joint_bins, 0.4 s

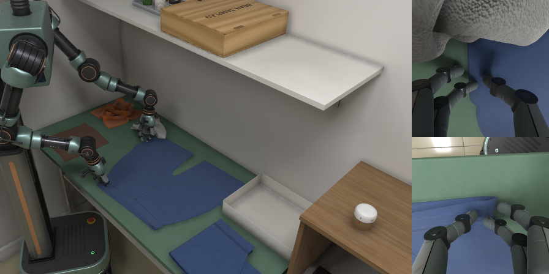R joints -32 -5 104 4 -62 -125, 259 -188 20, 18 12 -98, -51 86 1, 17, tips 0 -12 147, 12 33 147, -12 11 147. L joints 30 -10 35 -1 -75 134, 490 107 20, -16 -12 -98, 62 -78 -1, 16, tips 0 12 145, 12 -32 147, -12 -10 147. Torso joints 891. Base. Camera 312 -1588 1243, 23 78 -58, 97 -26 4

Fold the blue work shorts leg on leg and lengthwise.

128 129 128 129 128 128 0 128 133 128 128 130 128 128 124 128 129 128 127 128 129 128 9 128 123 128 128 126 128 128 133 128 128 128 128 128
